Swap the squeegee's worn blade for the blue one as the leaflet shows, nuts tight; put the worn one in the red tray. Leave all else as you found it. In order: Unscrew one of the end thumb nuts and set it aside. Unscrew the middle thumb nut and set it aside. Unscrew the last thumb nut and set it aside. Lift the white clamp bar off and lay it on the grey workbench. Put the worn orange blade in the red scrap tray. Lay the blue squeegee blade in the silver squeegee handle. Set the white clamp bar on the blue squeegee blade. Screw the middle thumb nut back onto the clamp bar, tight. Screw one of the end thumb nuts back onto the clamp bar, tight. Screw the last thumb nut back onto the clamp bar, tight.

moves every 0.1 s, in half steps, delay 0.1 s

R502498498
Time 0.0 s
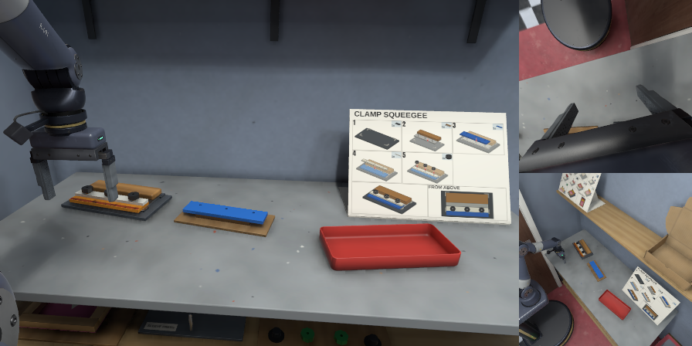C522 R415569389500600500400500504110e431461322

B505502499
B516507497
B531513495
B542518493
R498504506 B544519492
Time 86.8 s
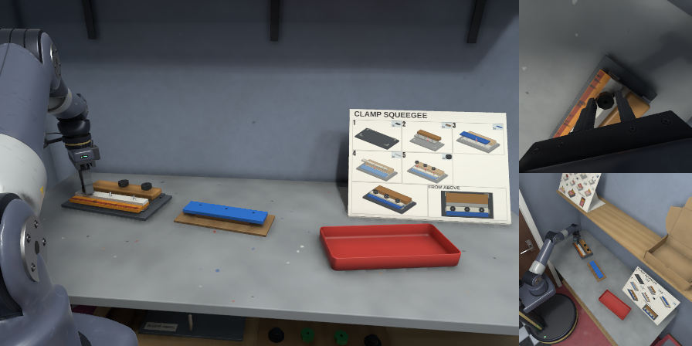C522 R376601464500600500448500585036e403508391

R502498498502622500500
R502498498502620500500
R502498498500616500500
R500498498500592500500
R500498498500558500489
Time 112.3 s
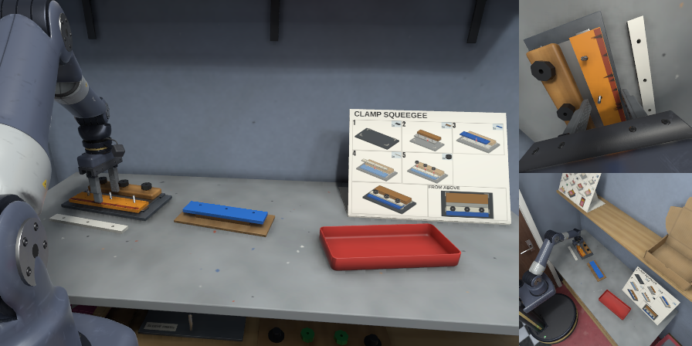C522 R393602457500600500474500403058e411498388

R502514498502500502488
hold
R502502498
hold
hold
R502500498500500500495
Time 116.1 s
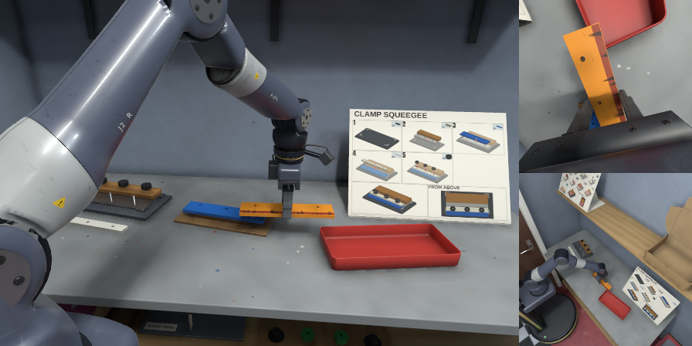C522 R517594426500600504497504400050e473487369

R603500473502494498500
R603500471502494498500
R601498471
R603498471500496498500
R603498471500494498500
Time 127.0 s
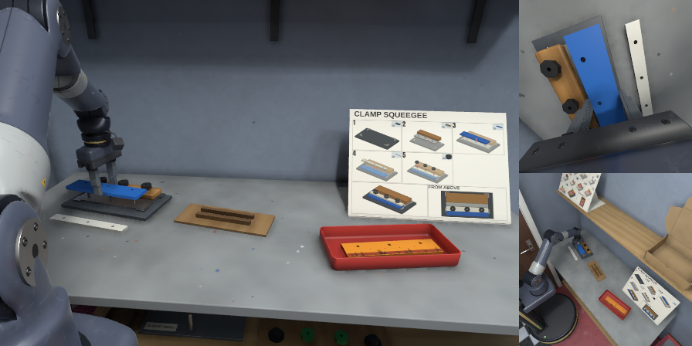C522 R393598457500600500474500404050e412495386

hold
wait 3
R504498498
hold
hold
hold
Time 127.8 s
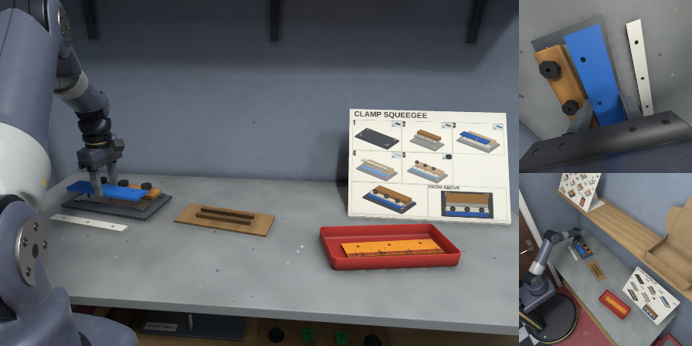C522 R393598457499600500474500404050e412495387

hold
R504500496500498498500
R504504496
R502508496
R502508498
R502508498
R502508498
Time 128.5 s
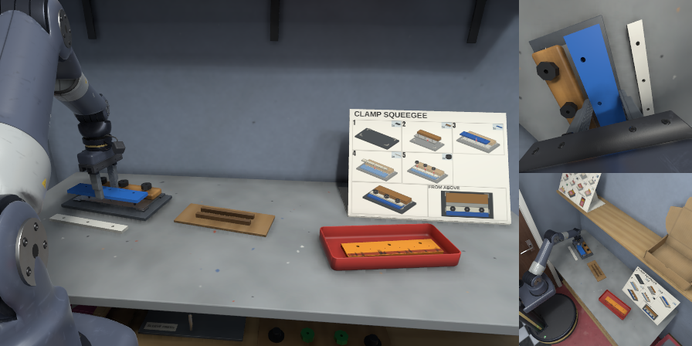C522 R393600457500600500475500403050e412496387

R502508498
R500508498
R500510498
R502510498
R502508498
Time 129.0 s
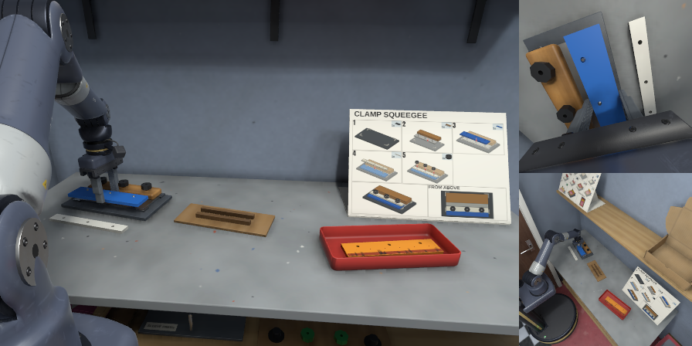C522 R393603457500600500475500403050e411497388

R502506498
R502506498
R502508498
R502508498
R500506498
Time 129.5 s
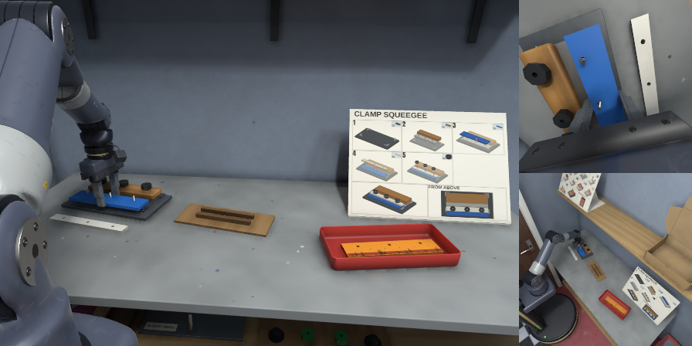C522 R393605457500600500475500403050e411499389

hold
hold
hold
R502500498500500500510
R502500498500500500507
hold
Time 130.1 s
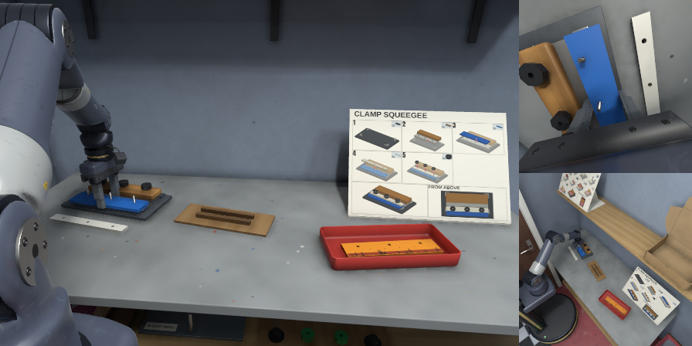C522 R393607457500600500475500403051e411499389

hold
R502486498
R502468498
R498446490
R495432480500500502500
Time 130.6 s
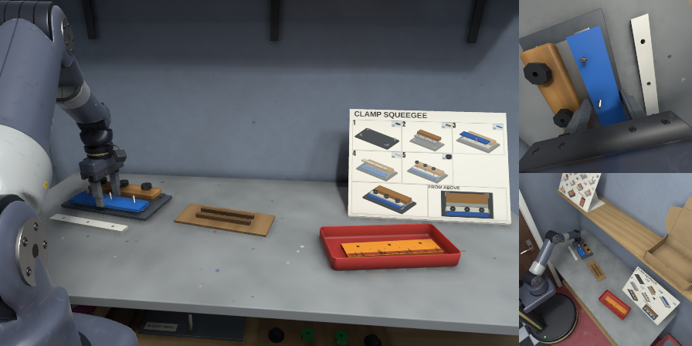C522 R393604457500600500475500403057e411498388

R488440455500500502487
R482472421
R476512409
R481544425
R488558451
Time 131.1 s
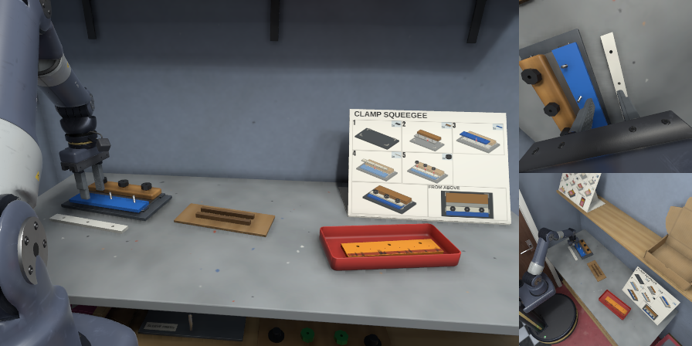C522 R389595442500600500475500403044e410485378

R495548480
R500530494
hold
hold
hold
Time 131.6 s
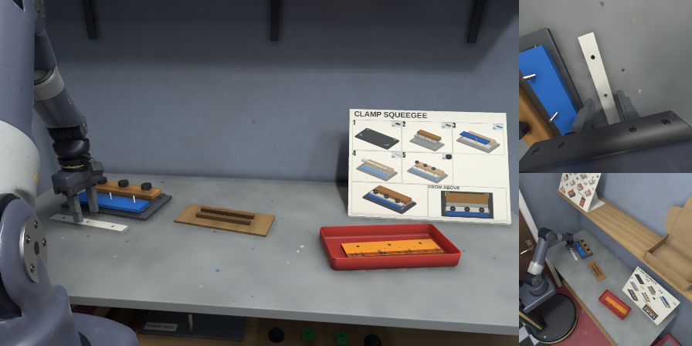C522 R388605436500600500474500403044e408487379

R500510500
R500522500
R500526500
R500520500500500500500
R500516498
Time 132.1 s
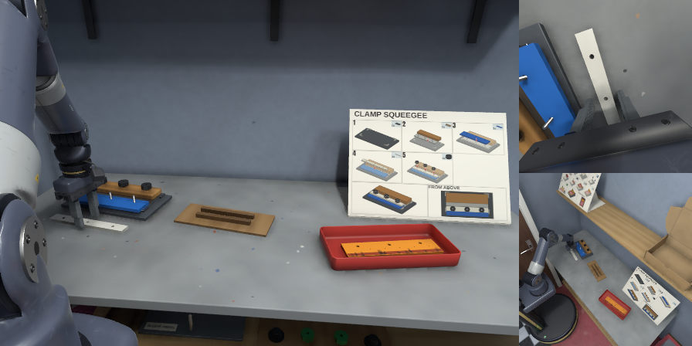C522 R388610437500600500474500403044e407489381

R502510498500500500478
hold
hold
hold
hold
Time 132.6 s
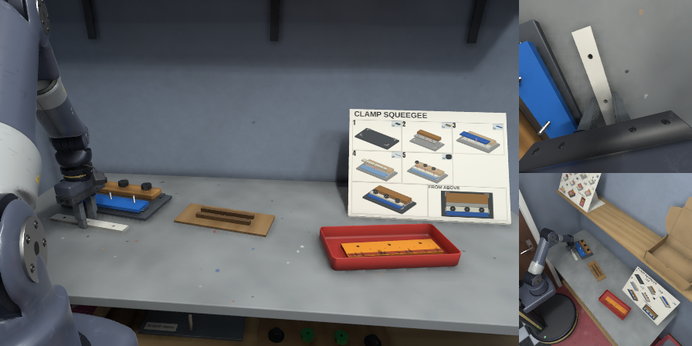C522 R388612437500600500474500403026e407491382

hold
R500500496500500500495
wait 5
R502484498
R502466498
R502442500
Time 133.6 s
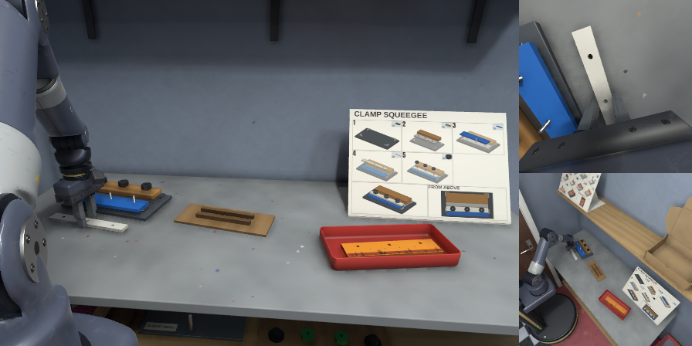C522 R388610436500600500474500403026e407490382

R502428502
R505422514
R511434531
R519458559
R526486583
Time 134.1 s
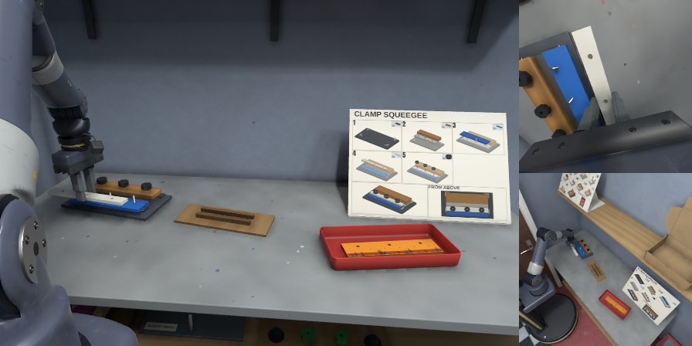C522 R389592442500600500474500403026e410483376

R526508585
R523516573
R514522545
R507524514
R502514502
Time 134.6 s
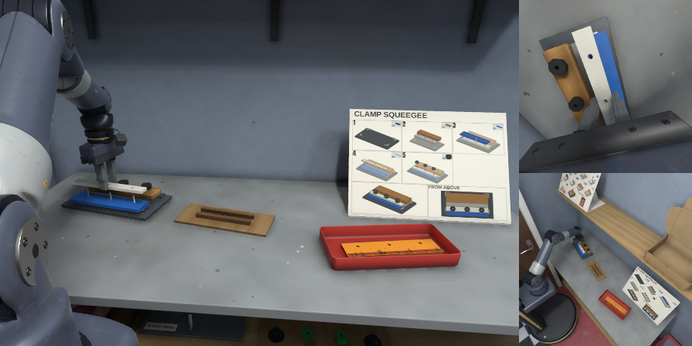C522 R394596460500600499474499403026e412496387

hold
R500498498
hold
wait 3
R500502496
R500506496
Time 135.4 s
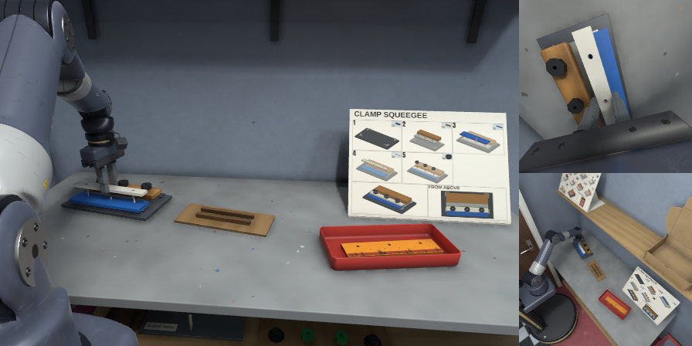C522 R394598460500600500474500403026e412497388

R500506498
R502506498
R502506498
R502508498
R500508498
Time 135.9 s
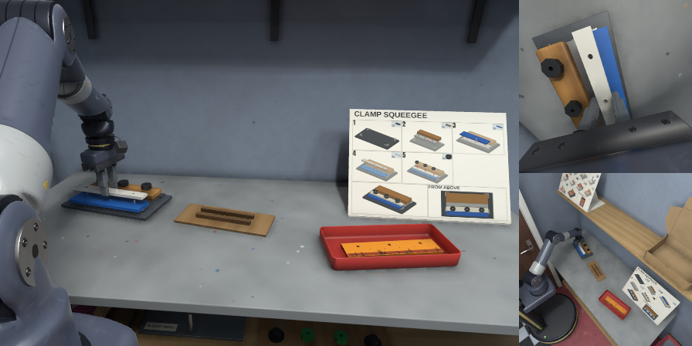C522 R394600459500600500474500403026e412498389

R500506498
R502506498
R502508498
R502508498
R502508498
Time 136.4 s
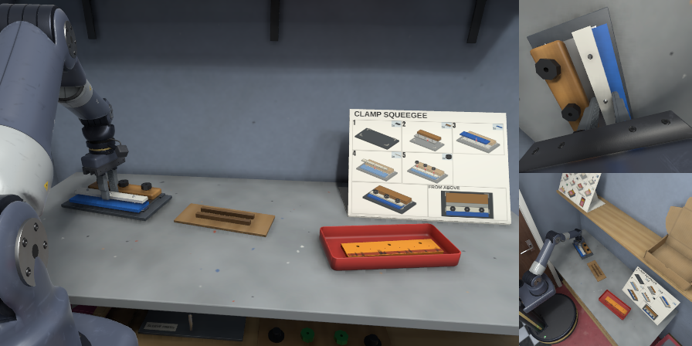C522 R394603459500600500474500403026e412500390

R502506498
R500504498
hold
hold
R502500498500500500511
hold
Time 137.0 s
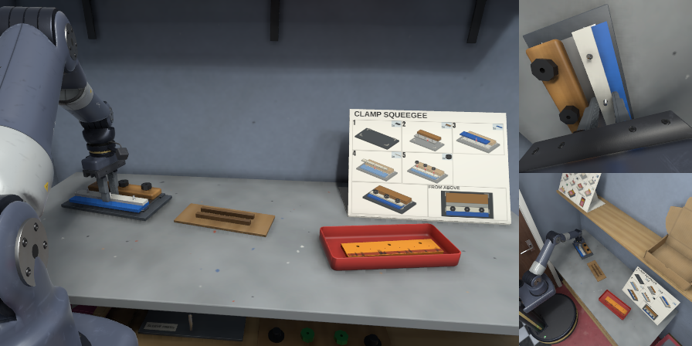C522 R394604460500600500474500403026e411501390

hold
hold
R502490496
R502472496
R502456504502514500505
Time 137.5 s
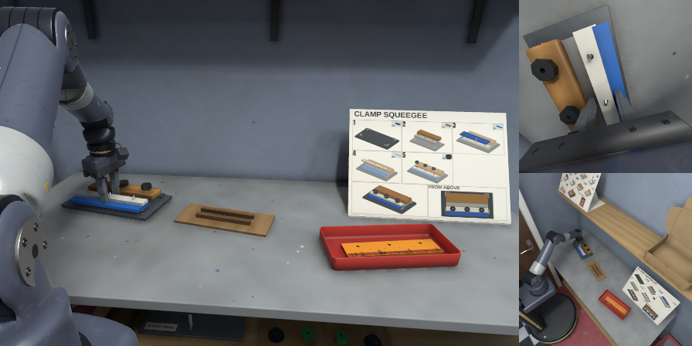C522 R394604459500600500474500403037e412500390

R505450514502536500500
R511460529500562500500
R514480541500584500500
R514496543500594500500
R514498543500594500500
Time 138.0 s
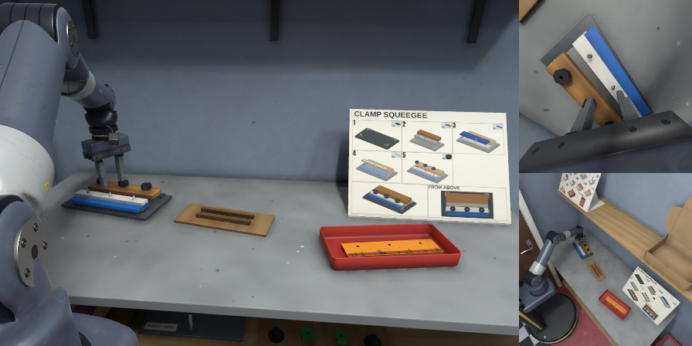C522 R395595465500600500437500423042e413500390

R512498535500578500500
R509498524500556500500
R505498512502532500500
hold
R502498498500502500500
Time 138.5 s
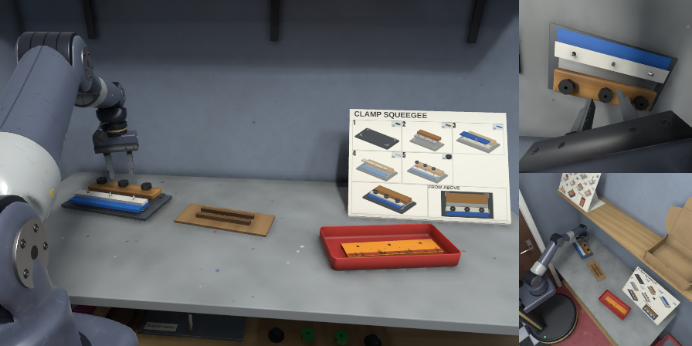C522 R397595474500600500403500474042e414509395

hold
hold
R500514498
R500528498
R500530498
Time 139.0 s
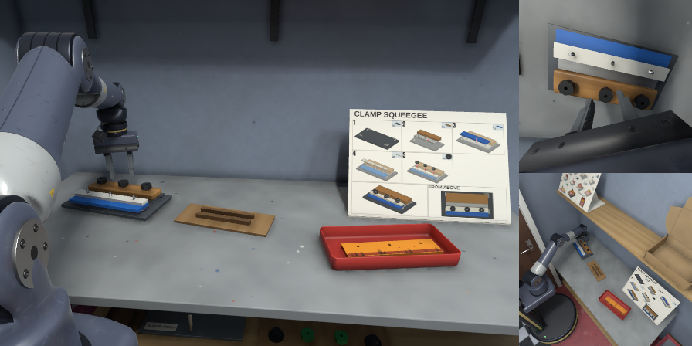C522 R398596474500600500403500475042e414510395

R502522500502500500483
R502512498
hold
hold
hold
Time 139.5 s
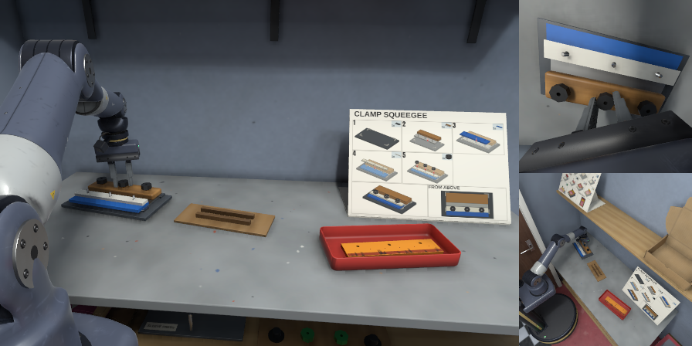C522 R397601474500600500403500475029e414512396

R502498498500498500495
hold
hold
R500482498500500502500
R500466496500494502500
R498468492500464502500
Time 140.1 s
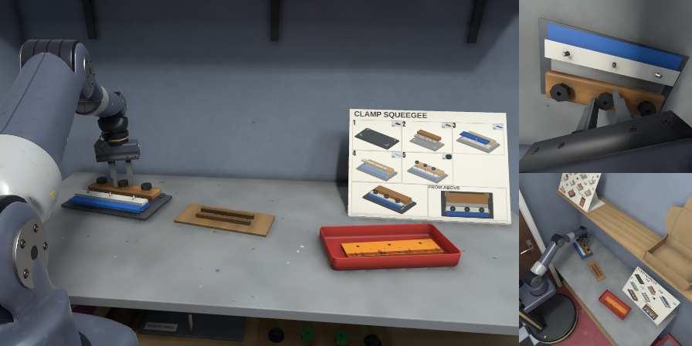C522 R397600474500600500403500474029e414512396

R497482484500430500500
R497494480500408500500
R497496480498398500500
R495498480498396500500
R495498478500394500500
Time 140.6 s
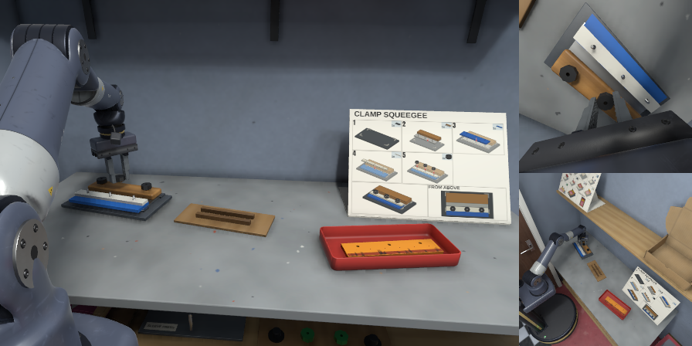C522 R397596471500600499438499422029e414506394

R497496478500396500500
R497498480500396500500
R495498480500396500500
R495498478500396500500
R497498478500396500500
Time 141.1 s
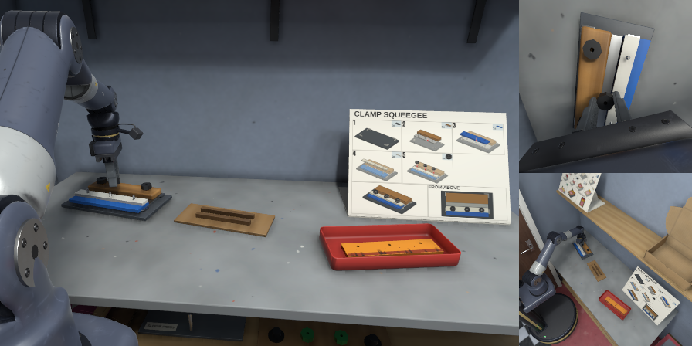C522 R395596465500600499530499405029e413501391

R497498480500398502500
R497498480500402502500
R497498482500412500500
R497502488500436500500
R498508492500460500500
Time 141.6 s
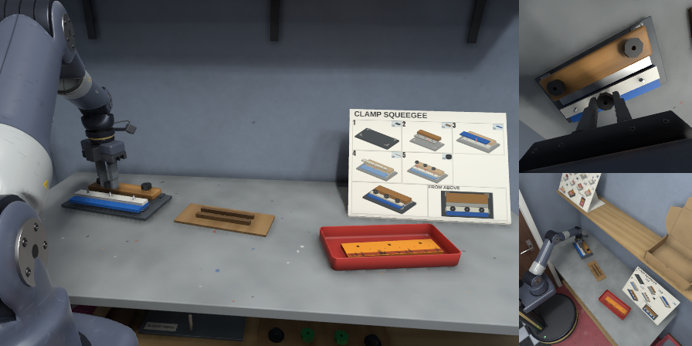C522 R394596460500600500594500466029e412497388

R500508494500482500500
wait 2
R502498498500500500500
hold
R504498498
R504500498
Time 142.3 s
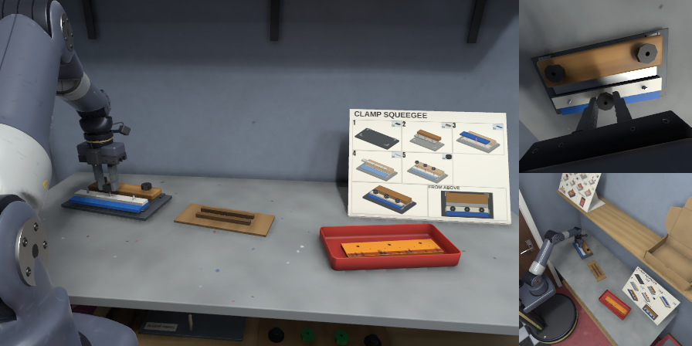C522 R393597459500600500599499484029e412497388

R504504498
R502508498
R502508498
R502508498
R502506498
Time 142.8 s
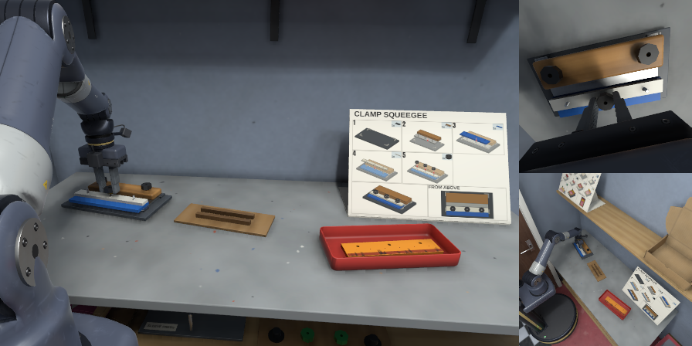C522 R394599460501600500599499484029e412498389

R502506498
hold
hold
R502502498500550500500
R502502498500598500500
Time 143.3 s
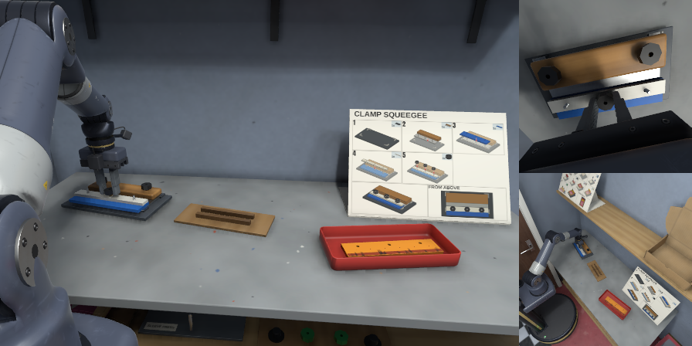C522 R394601460500600500598500479029e412498389

R502502498500616500500
R502502498502622500500
R502502498502622500500
R502502498500620500500
R500502498500618500500
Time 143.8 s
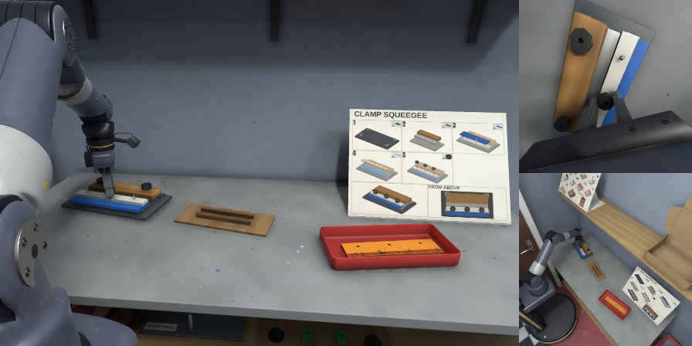C522 R394601459500600500528500404029e412498389

R502502498500622500500
R502502498500620500500
R502502498500620500500
R502502498502620500500
R502502498502622498500
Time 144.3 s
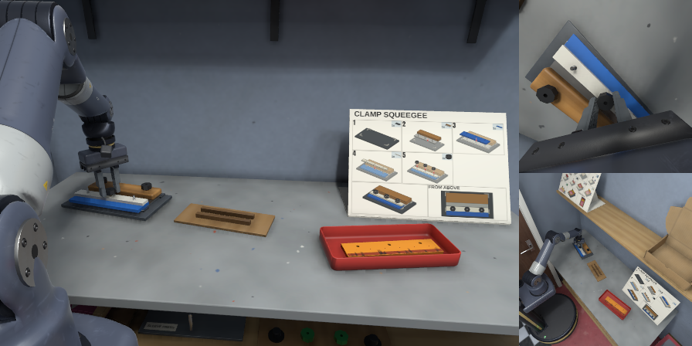C522 R394601459500600500426499433029e412499389

R502502498500622500500
R502502498500622500500
R502502498500622500500
R502502498500620500500
R502502498500622500500
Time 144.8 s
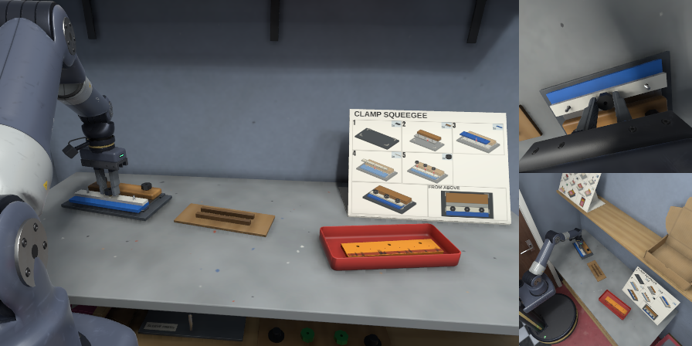C522 R394601459500600500407500537029e412498389

R502502498500622500500
R502502498500620500500
R502502498500620498500
R502502498500620498500
R502502498500620500500
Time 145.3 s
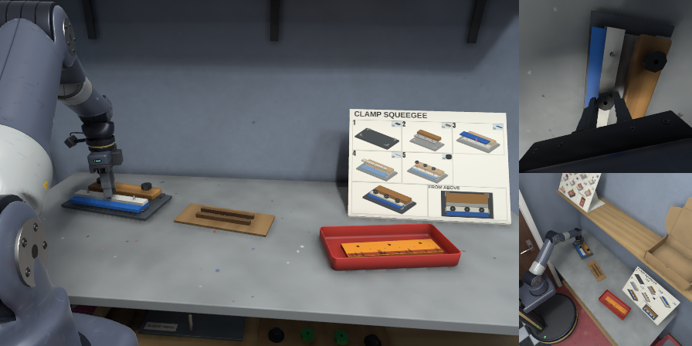C522 R394601459500600500493500600029e412499389

R502502498502622500500
R502502498502616500500
R502502498500586500500
R502502498500552500500
R502502498500526500500
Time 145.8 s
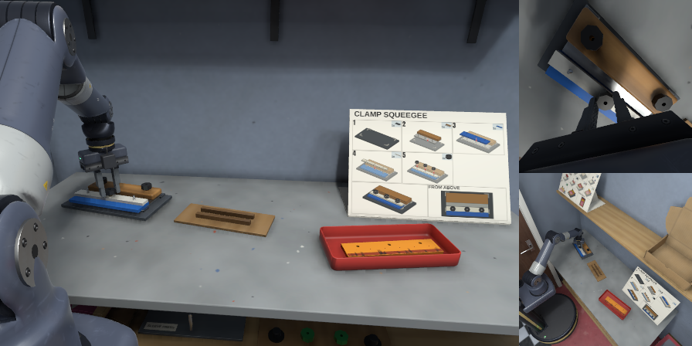C522 R394601460500600500576500564029e412499389

hold
hold
R502498498
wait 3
R502498498500500500510
R502498498500500500507
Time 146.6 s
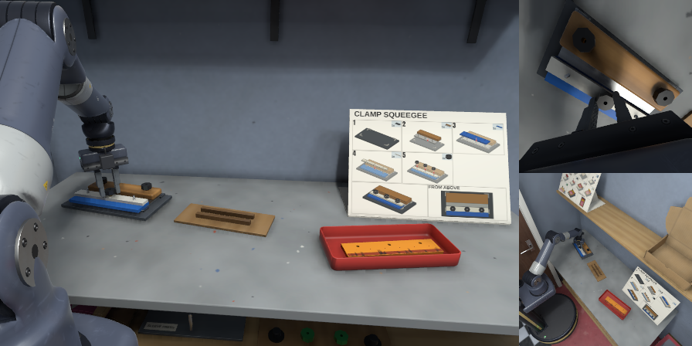C522 R394601460500600500581500559029e412499389

R500498498500496500500
R500500498500460500500
R500502498500414500500
R502500498500388500500
R502498496500382500500
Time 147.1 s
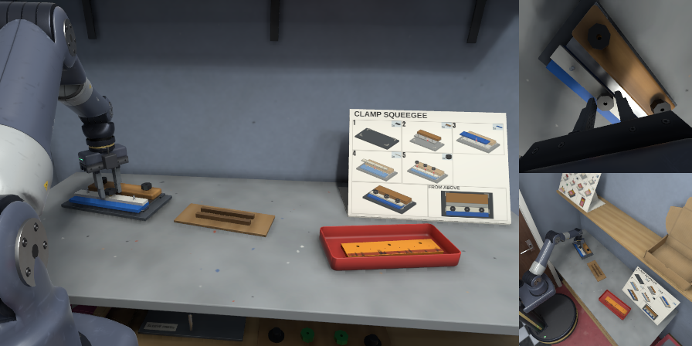C522 R394601460500600500558500581036e412499389

R502498496500378500500
R502498498500380500500
R502498500500382502500
R500498498500380502500
R500498498500382500500
